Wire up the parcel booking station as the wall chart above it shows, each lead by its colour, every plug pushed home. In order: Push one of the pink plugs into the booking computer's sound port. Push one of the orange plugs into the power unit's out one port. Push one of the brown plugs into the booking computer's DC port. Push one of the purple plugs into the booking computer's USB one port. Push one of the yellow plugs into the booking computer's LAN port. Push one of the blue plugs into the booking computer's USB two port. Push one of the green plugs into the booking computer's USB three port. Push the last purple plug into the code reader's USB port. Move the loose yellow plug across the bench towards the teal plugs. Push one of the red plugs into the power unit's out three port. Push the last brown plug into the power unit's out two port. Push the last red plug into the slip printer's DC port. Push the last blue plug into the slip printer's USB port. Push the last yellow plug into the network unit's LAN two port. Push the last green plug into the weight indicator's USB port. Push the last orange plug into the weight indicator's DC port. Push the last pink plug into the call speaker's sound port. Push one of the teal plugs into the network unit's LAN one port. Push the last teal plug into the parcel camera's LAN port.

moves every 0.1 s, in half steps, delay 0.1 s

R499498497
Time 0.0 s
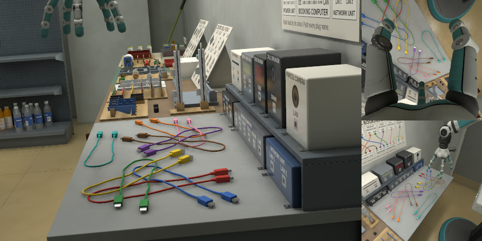C514 R442508538500600500493500600158t500410647i585472647m553573647r447573647l415472647e355394525

R499504497
R499518497e500518500
R496534498e498536499
R496544498e498546499
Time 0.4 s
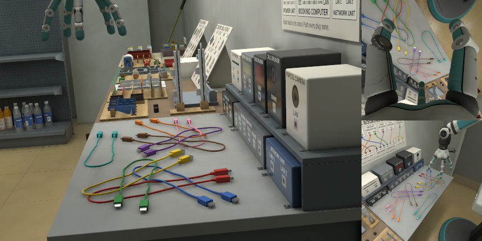C514 R442512538500600500493500600158t500410647i585472647m553573647r447573647l415472647e355398525

R499540497e498544499
R499532497e498540499
R499516497e498522499
hold
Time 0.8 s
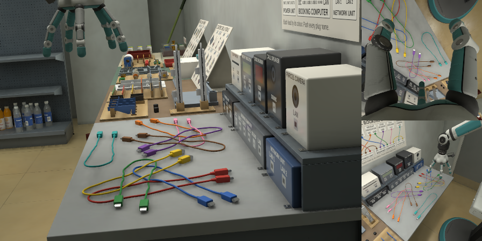C514 R442519538500600500493500600158t500410647i585472647m553573647r447573647l415472647e354406525

hold
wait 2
Rt500503500i500500499m500500499r500500499l500500499
Rt500505501i493502502m496494502r504494502l507502502
Rt500522506i487505504m492488504r508488504l513505504
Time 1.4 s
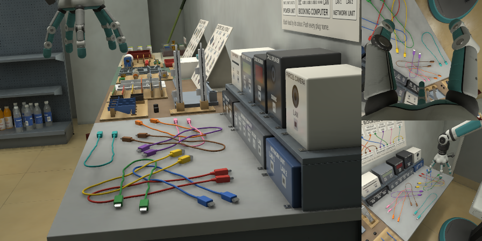C514 R442519538500600500493500600158t500413647i584473647m552571647r448571647l416473647e355405525

Rt500522506i486505504m492488504r508488504l514505504
Rt500522504i486505503m491488503r509488503l514505503
Rt500526500i486504502m491488502r509488502l514504502
Rt500529498i486504502m491488502r509488502l514504502
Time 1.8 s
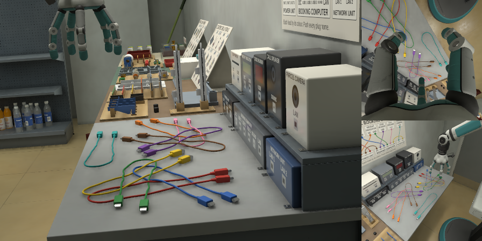C514 R442519538500600500493500600115t500443653i566479651m541556651r459556651l434479651e355405525

Rt500528495i486504501m491488501r509488501l514504501
Rt500527491i486505500m491488500r509488500l514505500
Rt500526489i486505500m491488500r509488500l514505500
Rt500524487i486505499m492489499r508489499l514505499
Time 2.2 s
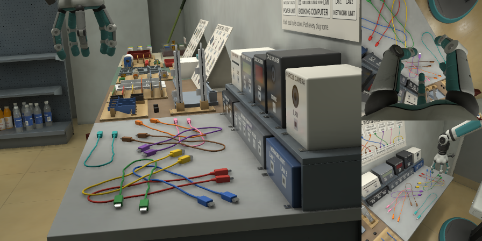C514 R442519538500600500493500600066t500480644i549484652m530542652r470542652l451484652e355405525

Rt500519489i487504498m492489498r508489498l513504498
Rt500516491i487504498m492489498r508489498l513504498
Rt500514492i487504497m492490498r508490498l513504497
R497498497t500513491i488504497m493491498r507491498l512504497
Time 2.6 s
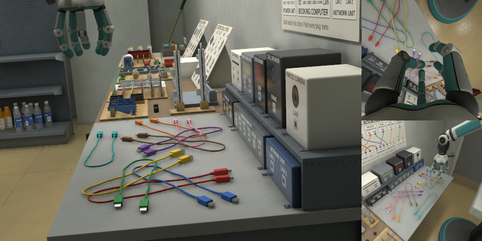C514 R442519538500600500493500600033t500504631i534489650m521529650r479529650l467489650e355405525

Rt500514484i489504497m493491497r507491497l511504497
R497498497t500514484i492503498m494491498r506491498l508503498
Rt500513484m495493498r505493498
Rt500510485
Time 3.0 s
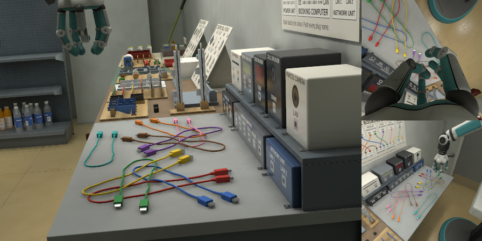C514 R442519537500600500493500600028t500521613i523493647m513518648r487518648l477493647e354405525

Rt500506489
R500506500500516500500t500503493
R504524502500548500500t500501495
R507536503500570500500
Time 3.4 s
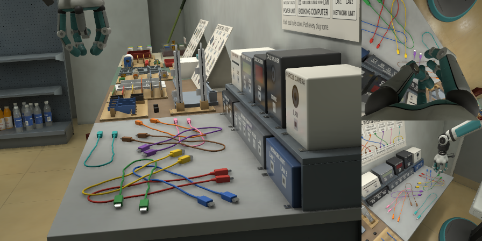C514 R442521538500600500509500600029t500527601i522493647m512517647r488517647l478493647e356406525

R509540504500576500500
R511540505500576500500
R509540504500576500500t500501501
R509540504501576498500
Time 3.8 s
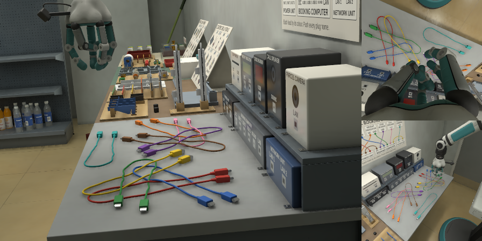C514 R445530539499600500560501580029t500528599i522493647m512517647r488517647l478493647e364408526

R509538504501578498500
R507538505500578500500
R509538506500576500500
R509540504501576498500
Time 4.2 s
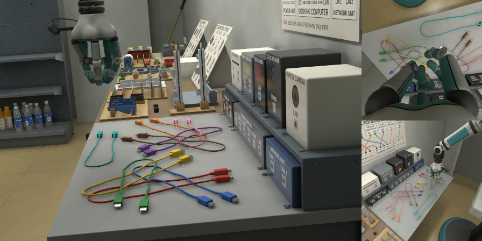C514 R447539541499600500594501535030t500528600i522493647m512517647r488516647l478493647e371410528

R509540504501576498500
R507540503501576498500
R509538504502578501500
R509538504502578501500
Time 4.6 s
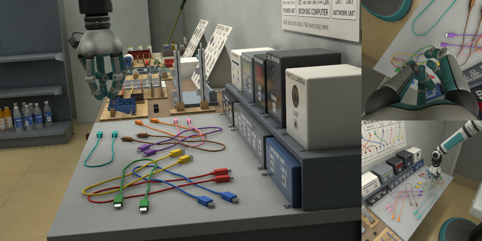C514 R449548542499600500598501478030t500528600i522493647m512517647r488516647l478493647e378414529

R509538504500576500500
R509540506501576498500
R509540504501576498500
R507538503500578500500
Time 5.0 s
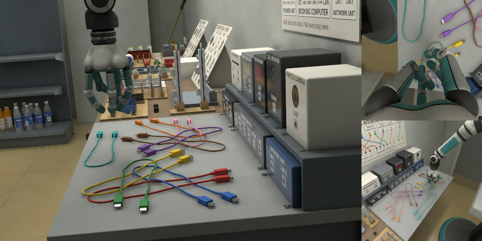C514 R452557543500600501571501429030t500528600i522493647m512517647r488516647l478493647e385418531

R509538504500578500500
R509538504500576500500
R509540504501576498500
R506530502501560498500
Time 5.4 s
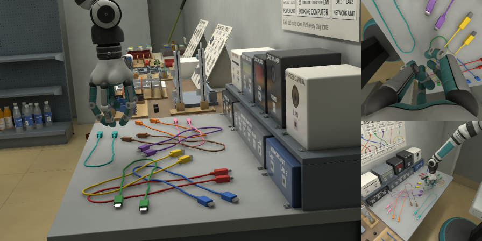C514 R454566544500600501522501402030t500528600i522493647m512517647r488516647l478493647e391423532

R502514501500530500500
hold
hold
hold
B502505500
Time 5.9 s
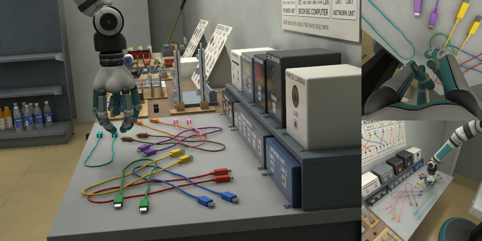C514 R454568545500600501508501400030t500528600i522493647m512517647r488516647l478493647e393424532

B505515500
B509526500
B512537501
B515545501
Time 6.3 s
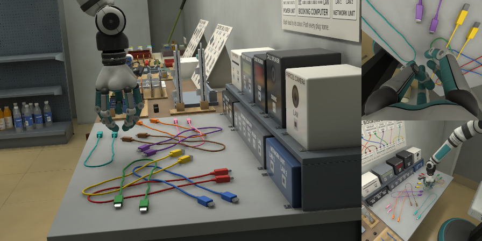C514 R456567552500600501509501400030t500528600i522493647m512517647r488516647l478493647e396424543

B517553501
B519558501
B520562501
B521564501
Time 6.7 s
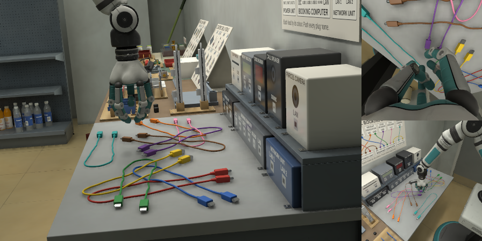C514 R462568576500600501509501400030t500528600i522493647m512517647r488516647l478493647e402424567

B521564501
B521562501
B520559501
B518554501
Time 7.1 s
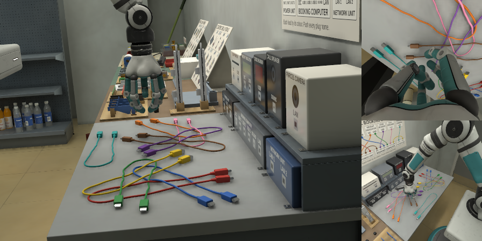C514 R469568605500600500509501400030t500528600i522493647m512517647r488516647l478493647e408424595

B515546501
B512537501
B509528500
B506517500
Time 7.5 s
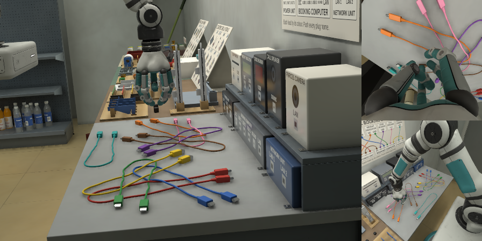C514 R474568624500600500510500400030t500528600i522493647m512516647r488516647l478493647e412424612

hold
hold
hold
hold
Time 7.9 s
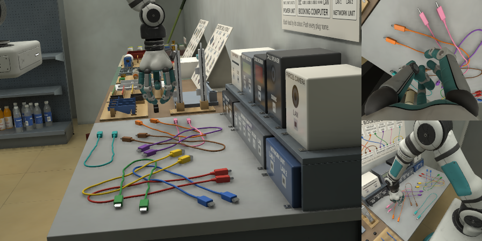C514 R474567626500600501509501400030t500528600i522493647m512517647r488516647l478493647e413424613

hold
hold
hold
hold
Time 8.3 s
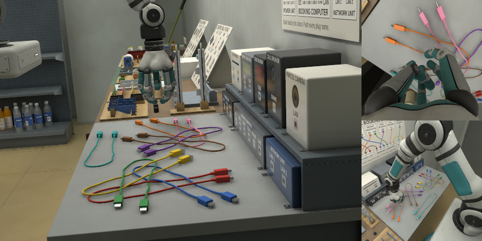C514 R474568626500600501510501400030t500528600i522493647m512517647r488516647l478493647e413424614

R530508501
R561520503
R582528505
R584526506
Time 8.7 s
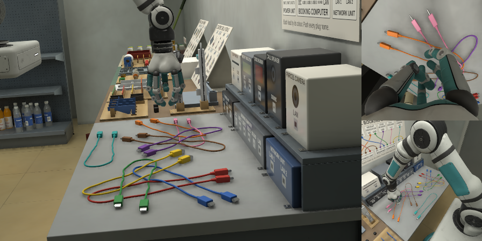C514 R485571628499600501510501400030t500528600i522493647m512516647r488516647l478493647e420431615

R571522505
R553516502
R526508500
R507500499
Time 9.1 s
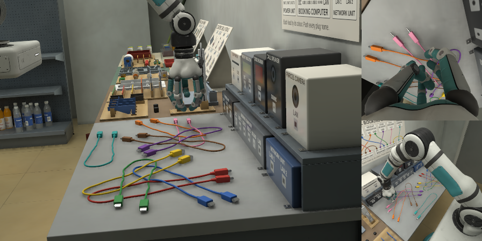C514 R497575629499600501509501400030t500528600i522493647m512516647r488516647l478493647e427439615

hold
hold
hold
hold
hold
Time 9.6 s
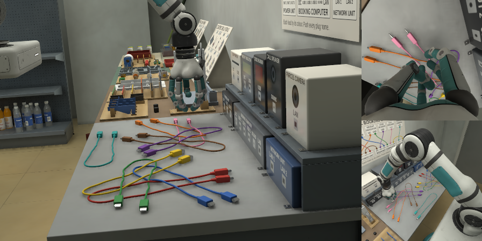C514 R497575629500600501510501400030t500528600i522493647m512516647r488516647l478493647e427439615

hold
hold
R496524526501502498500
R495550550
R495558543
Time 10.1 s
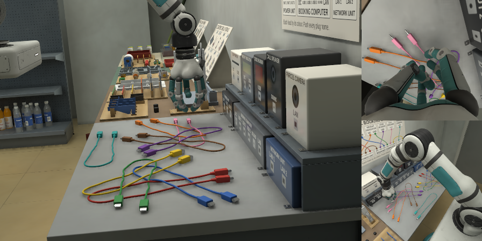C514 R497579632500600501509501400030t500528600i522493647m512516647r488516647l478493647e429443618

R499546519
R497532503
R496520498
hold
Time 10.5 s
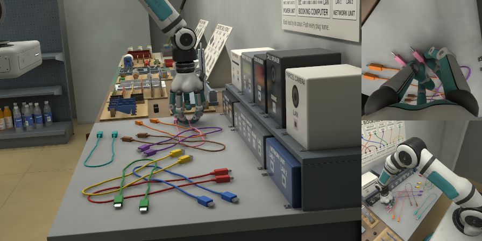C514 R497588637500600501509501400030t500528600i522493647m512516647r488516647l478493647e432448620

R498506499i499500500
Ri499499500m501501500r499501500l501499500
Rr499501501
hold
Rm502501501l501498501
Ri500498500l501498501
hold
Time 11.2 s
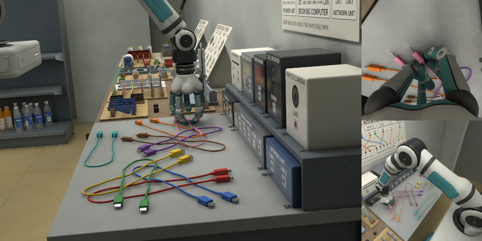C514 R497588637500600501509501400030t500528600i521492646m512517646r489516646l480493647e432448621

Ri501500500m499500500l499500500
Rl498500500
Rm499499501
Rm499499501l497499501
R496502498
R496498498m500500501r500502501
